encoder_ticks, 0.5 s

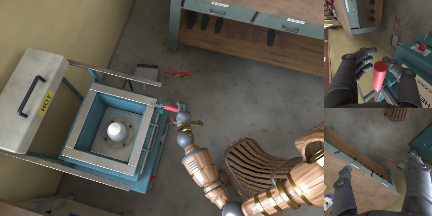R joints -6 143 118 -42 62 109, 436 -371 1299, 0 0 -100, 0 100 0, 126, tips 0 -75 145, 23 74 147, 0 74 147, -23 74 147. L joints -15 49 96 88 -33 -59, 537 407 936, 71 -41 -57, -41 42 -81, 22, tips 0 19 144, 23 -12 144, 0 -20 147, -23 -19 146. Torso joints 879. Camera 291 682 1962, 27 -17 -95, -50 -87 1
1977,3678,3393,1566,2752,3286,126,0,-75,145,23,74,147,0,74,147,-23,74,147,1876,2603,3141,3048,1672,1373,22,0,19,144,23,-12,144,0,-20,147,-23,-19,146,879

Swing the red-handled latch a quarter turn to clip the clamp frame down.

1980,3676,3395,1564,2753,3287,126,0,-75,145,23,74,147,0,74,147,-23,74,147,1785,2526,3336,2743,1679,1627,122,0,73,145,23,-66,147,0,-71,147,-23,-67,147,879
